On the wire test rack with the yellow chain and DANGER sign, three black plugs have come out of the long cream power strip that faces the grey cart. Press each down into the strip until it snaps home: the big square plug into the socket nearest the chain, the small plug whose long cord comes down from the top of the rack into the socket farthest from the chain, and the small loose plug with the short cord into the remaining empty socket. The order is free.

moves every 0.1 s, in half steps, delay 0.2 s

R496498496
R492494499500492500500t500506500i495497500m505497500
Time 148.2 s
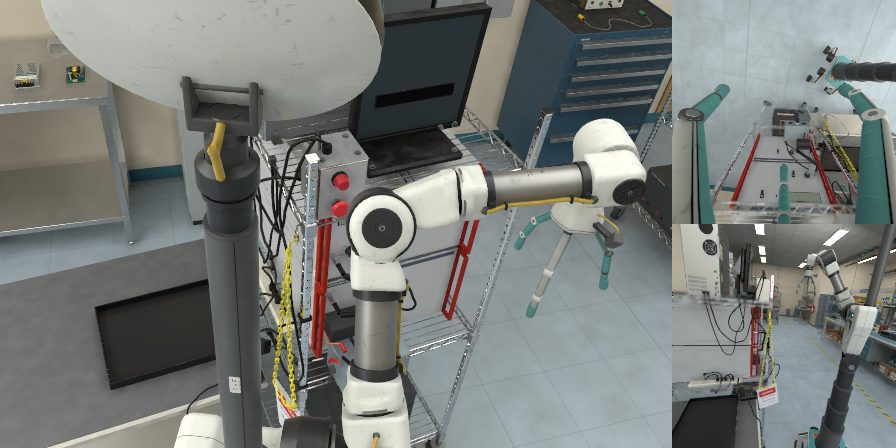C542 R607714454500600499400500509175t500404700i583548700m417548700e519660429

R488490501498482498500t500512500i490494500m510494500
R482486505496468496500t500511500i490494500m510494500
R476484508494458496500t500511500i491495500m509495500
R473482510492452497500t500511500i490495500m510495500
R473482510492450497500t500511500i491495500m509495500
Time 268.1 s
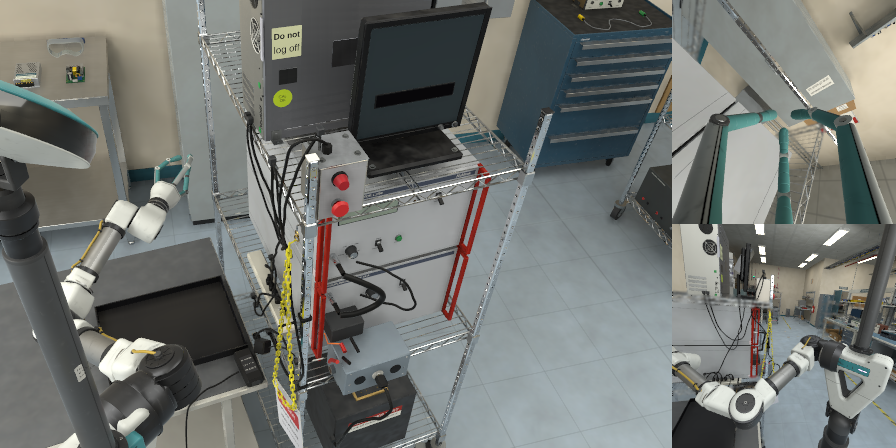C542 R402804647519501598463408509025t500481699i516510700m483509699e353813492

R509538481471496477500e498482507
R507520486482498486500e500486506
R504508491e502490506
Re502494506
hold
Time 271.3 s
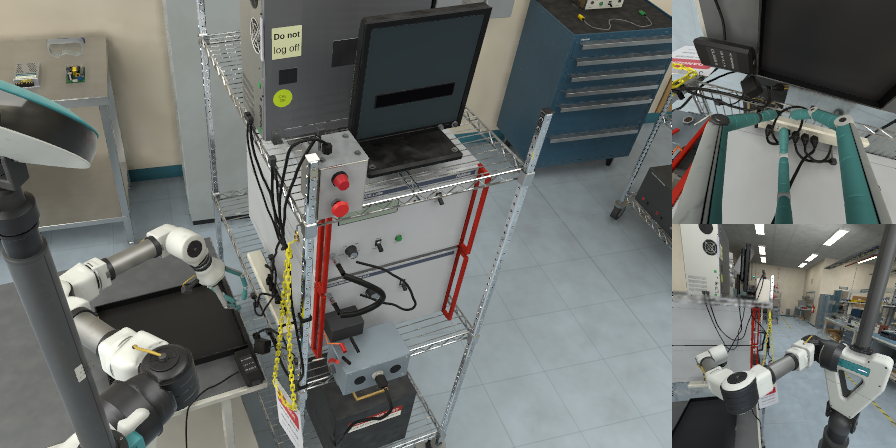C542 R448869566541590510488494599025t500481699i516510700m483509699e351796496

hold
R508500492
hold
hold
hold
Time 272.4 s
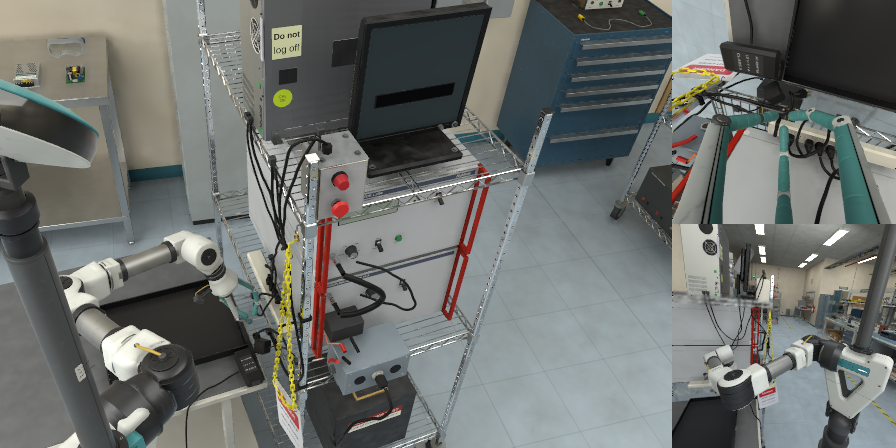C542 R457874556540591503491501600017t500484699i512507699m487507698e355797501

R564542406t500502500i496498499m503498500
R559552418t500497502i505503503m495503503
R551566443t500502499i496498499m504498499
R542578464t500499501i504502501m497502501
R529576484t500499501
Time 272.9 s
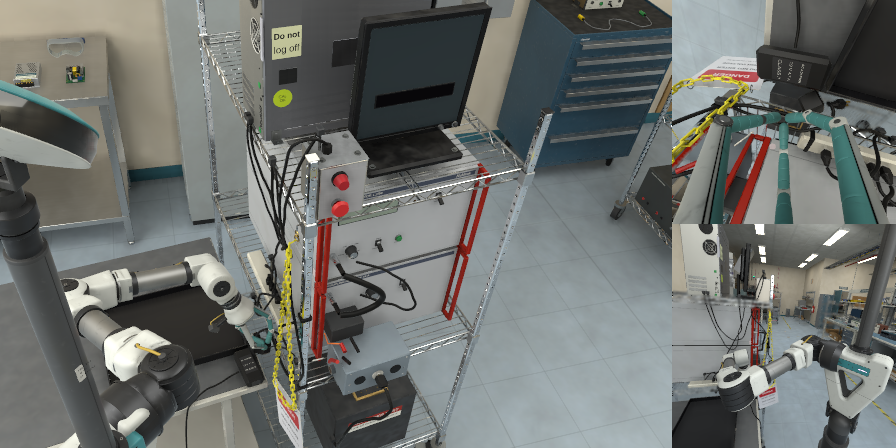C542 R469882538541591503491501600008t500488698i508505698m491505698e357801502

R516566492
R500546494
R487528491
R474516486
R467506484
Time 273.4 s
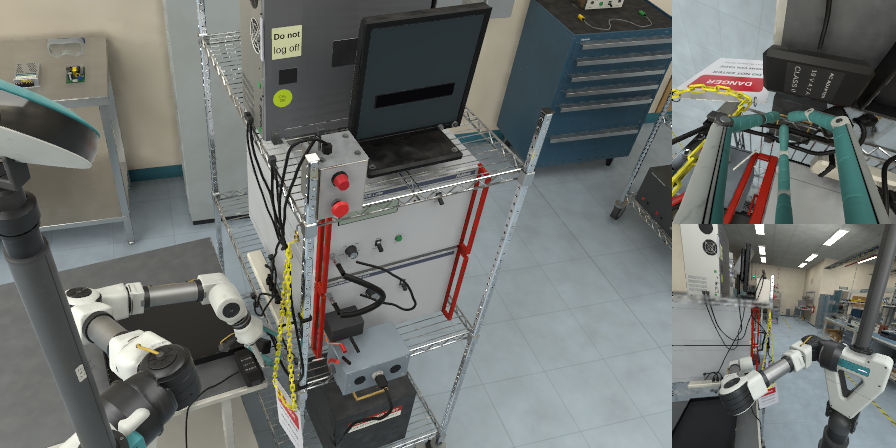C542 R474895534541591502491501600015t500486699i511507699m487507699e362810504

R464502483i503500501m501500500
R467498484
R480490487i504499501
R492486494i504499501
R499486498
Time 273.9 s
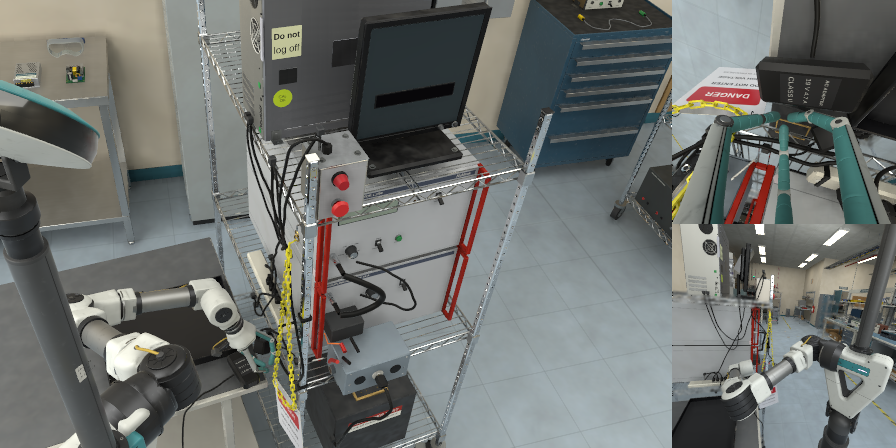C542 R469897532541591503491501600014t500486699i510507699m488507699e357810499

Re504492509
Ri499500500
R501496498
hold
Ri499500500
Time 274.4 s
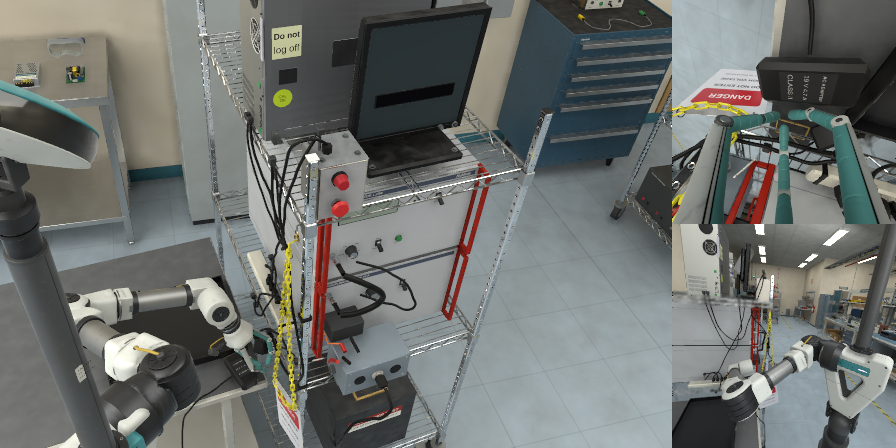C542 R468896531541591502491501600015t500486699i513506700m488507699e356808498

hold
R501492498t500499500i501501500m499501500
R503468503
R504440515t500497500i502502500m498501500
R501418535i502501500m498501500
R494412557t500498500i502501500m498501500
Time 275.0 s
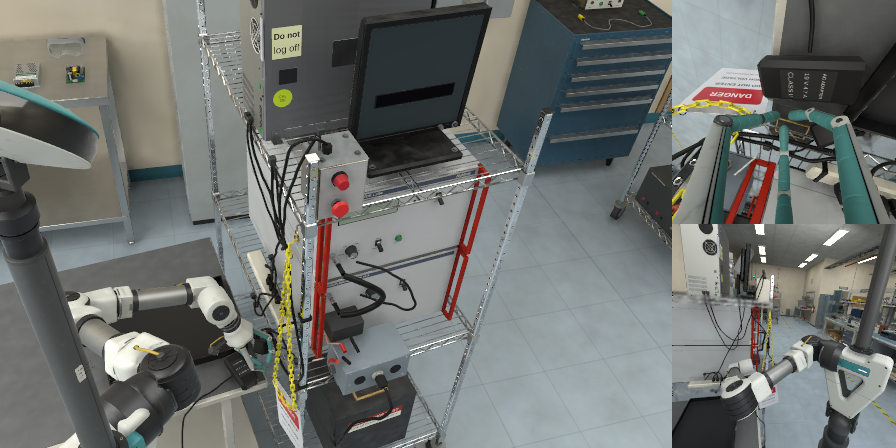C542 R468894531541591502491501600017t500485699i513507700m487508699e356807499

R482430581t500498500m498501500
R472456598i501501500
R467484602
R468502597
R473516584
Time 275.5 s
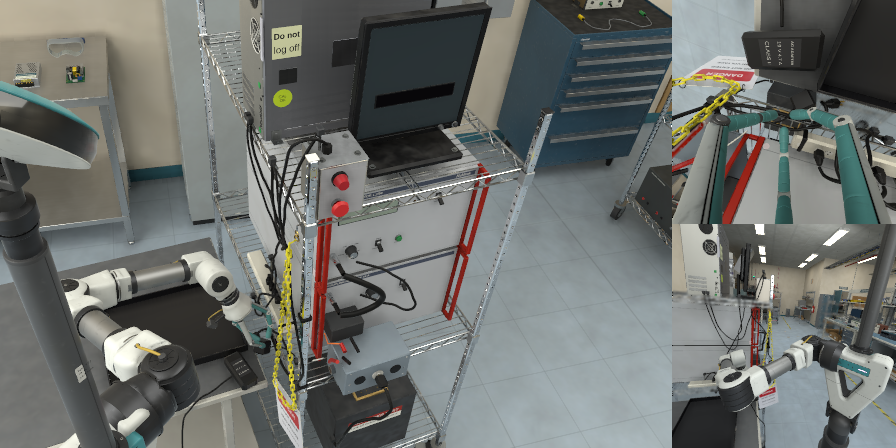C542 R465881545541591502491501600023t500482699i515509700m485509699e357800502

R477524570
R481526555e521516517
R488522540
R492516525
hold
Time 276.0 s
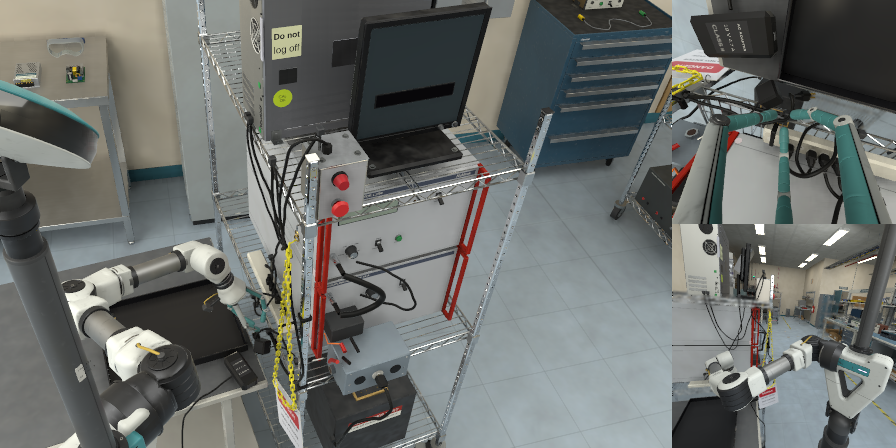C542 R460885561541591502491502600023t500482699i515509700m484509699e360803504

hold
R500498500
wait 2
R508518500
R515538502
R519550501
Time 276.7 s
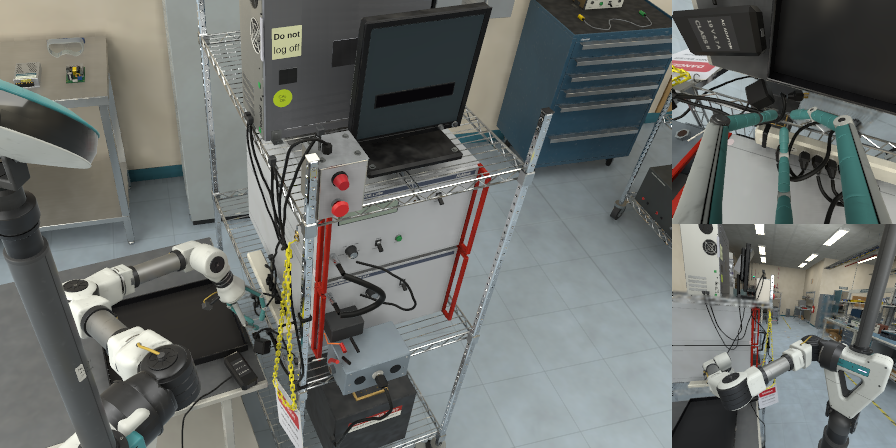C542 R460886563541591502491501600023t500482699i515509700m484509699e361804505

R519548501
R516538500
R510528499m502501500
R508516498
Rm502502500
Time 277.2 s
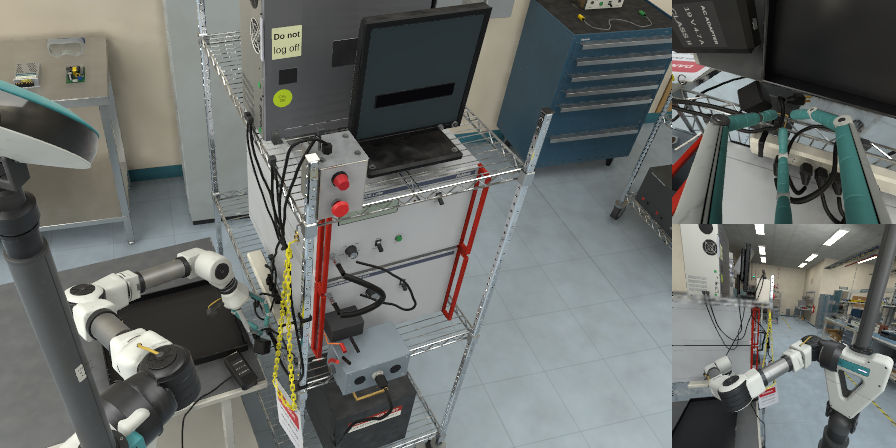C542 R463894564541591503491501600024t500482699i515509700m483508699e364809506

Rm502502501
Rt500503500i497498500m502501501
Rt500505500i495497500m503499501
Rt500505500i495497500
Rt500505500i495497500m504499501
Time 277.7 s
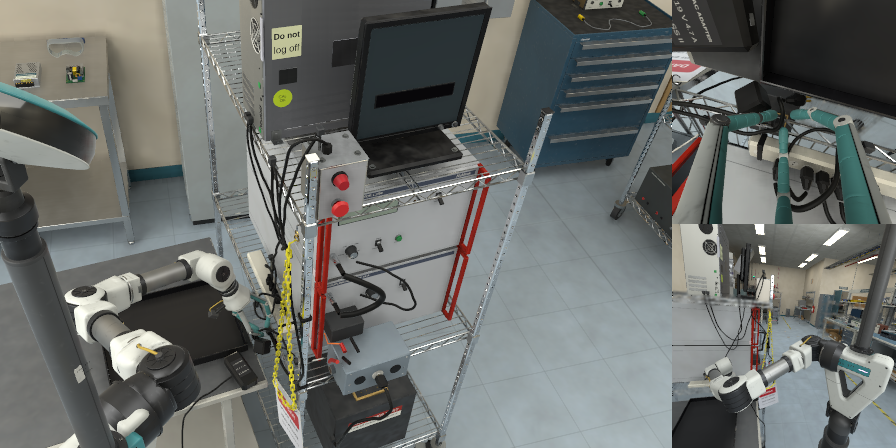C542 R463896564542591503491501600022t500483699i515509700m484508699e365811507

Rt500505500i495497500
Rt500505500i495497500
Rt500506499i495497499m505498500
Rt500507499i494496499
Rt500502499i493496499
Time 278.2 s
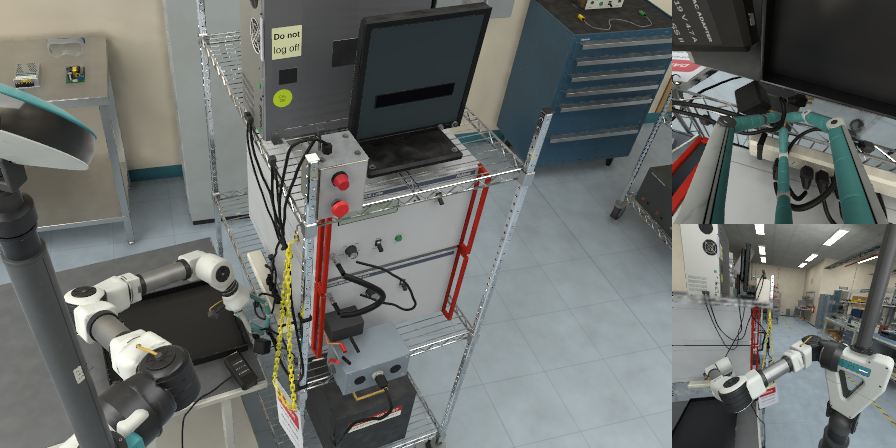C542 R463896564542591503491501600013t500489700i508504700m484508699e365811506

Ri497498499
hold
hold
Rt500516494i479488490m518491493
Rt500530486i462478477m536480482
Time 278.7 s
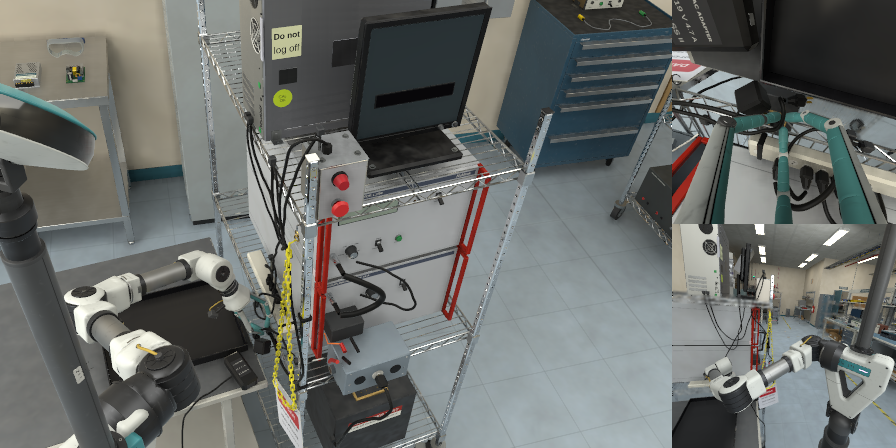C542 R463896564542591503491501600012t500488700i507504701m484508699e365811507

Rt500541478i449471464m549473470
hold
Rt500538480m546474472
hold
hold
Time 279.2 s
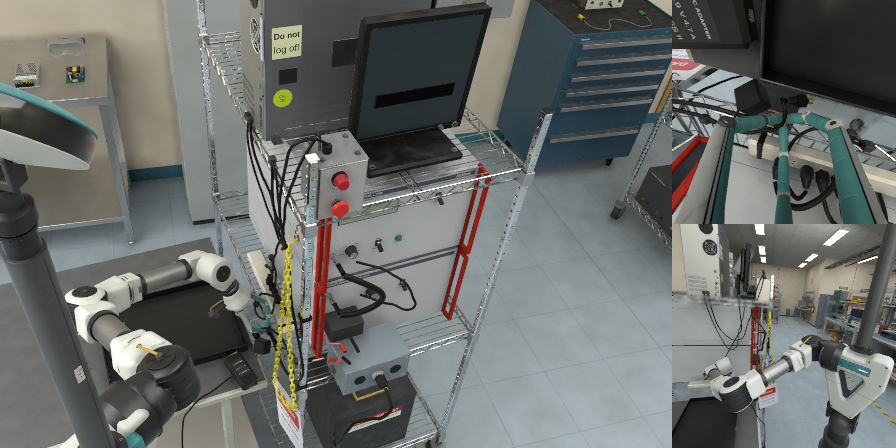C542 R464896564542591503491500600007t500492698i505505699m488506698e365811507

R498488494
R498468492
R496444491499502502500
R493426489501504502500t500535482i454472469m542477475e489456505
R483422484506516500500t500529487i461476477m534481482e481454497
R472426479511526501500t500533484i456474472m529479481
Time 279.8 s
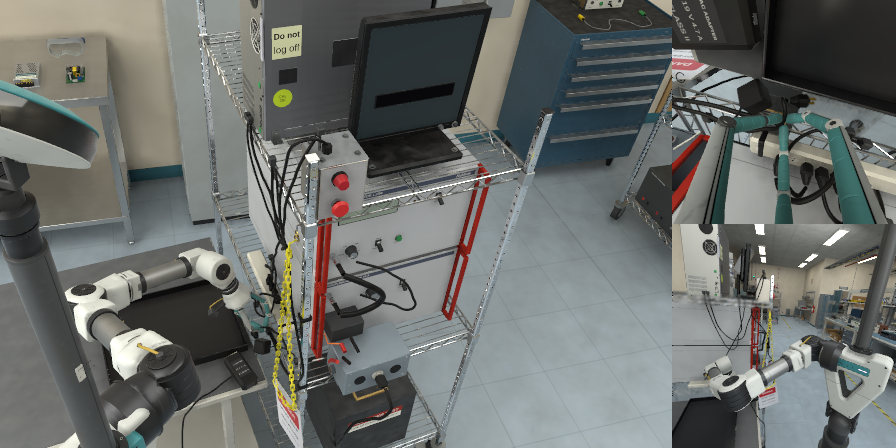C542 R463893564541591503491501600006t500492698i505505699m489506698e364809507

R462434475515534502500t500527488i464478479m521484487
R460442473515536502500t500520492i472483486m513488493
R463452477515532502500t500524490i467480482m518485490
R472460481513526501500t500528487i462478478m523483486
R480474487508518500500t500532485i458475474m527480483
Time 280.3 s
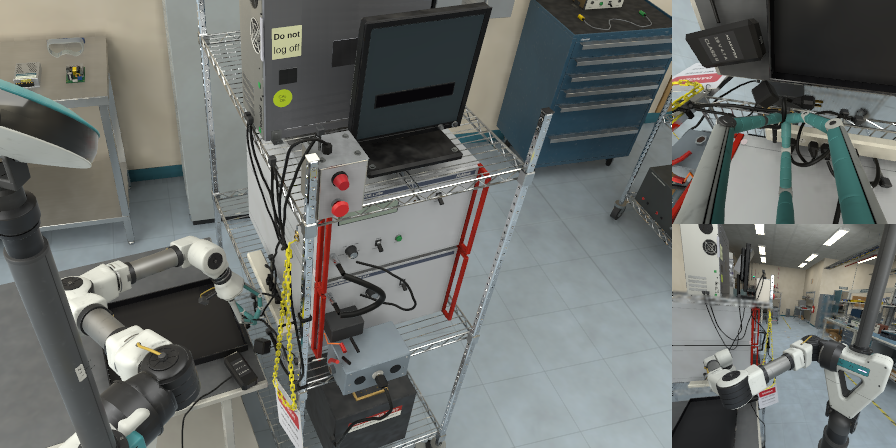C542 R458880560541591503506494600002t500491699i505504700m497506696e358800504

R488484493t500536482i454473469m531478479
Rt500539479i450471465m535476475
Rt500539480m534476476
hold
hold
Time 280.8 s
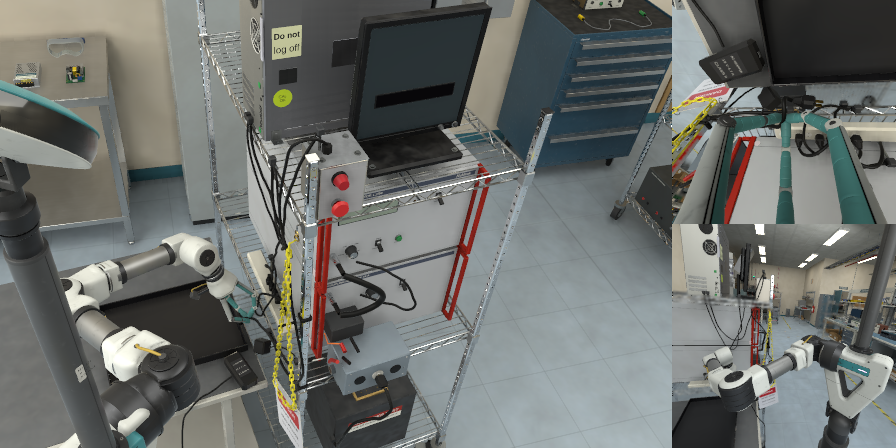C542 R455875558541591502519489598001t500491698i505504699m498505695e355798500

R488496495493506504500
R480498487486514508500
R470500479478522512500
R464504472475526515500
R460504467471530516500
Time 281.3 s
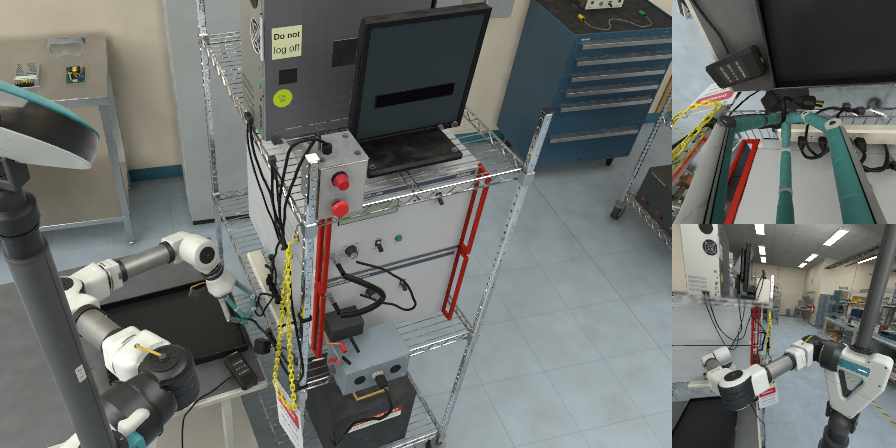C542 R453875556539592497523493597001t500491698i505504699m498505696e355798501

R462504465471532516500
R463504462469532516500
R465504460469532516500
R468502459469530516500
R470504456471530516500
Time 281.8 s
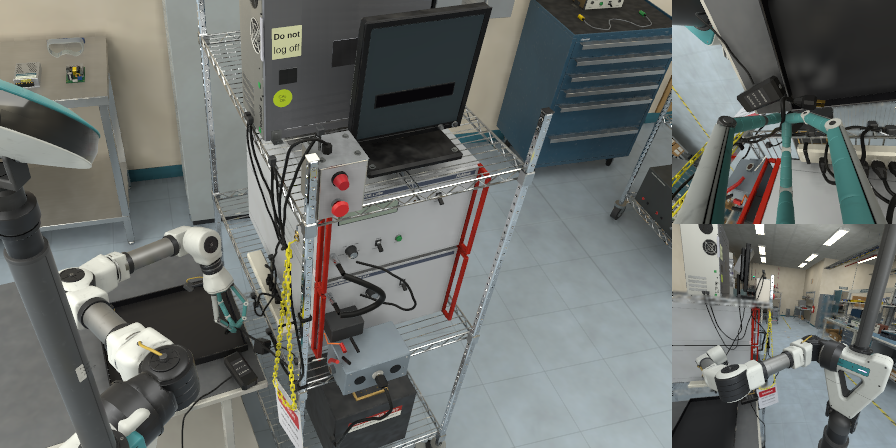C542 R446876549527592473542514590001t500491699i505504699m499506695e360796506

R472504458473530515500e541490539
R475504459475528515500
R478504462477524514500
R481502466481520513500
R482502472482518511500
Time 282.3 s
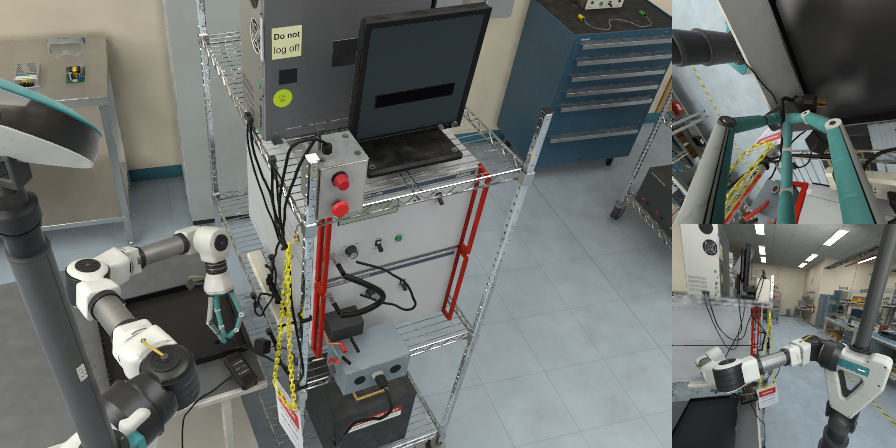C542 R440877540512587453556533576002t500491698i505504699m500506694e366794513

R484500477486514510500
R487500483
R489498489
hold
hold
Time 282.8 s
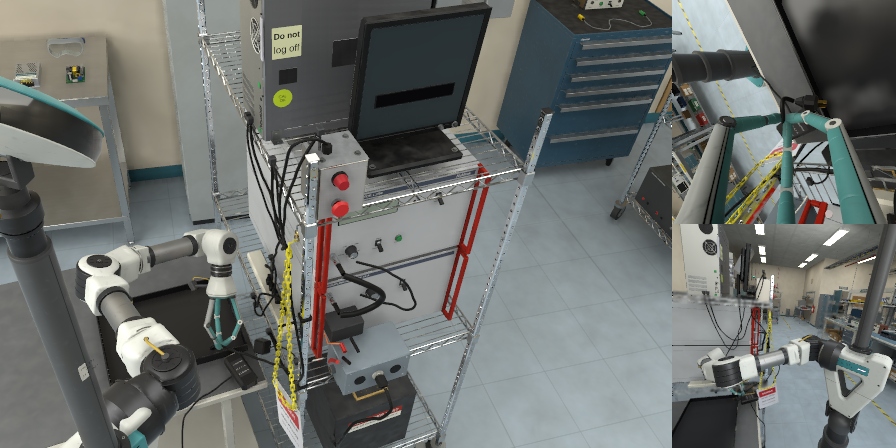C542 R438878535502583444560544567002t500492698i505504699m500506694e371794516

hold
hold
R493498487497492505500
R494500477496480509500
R495502466493470512500
R495502458493462514500
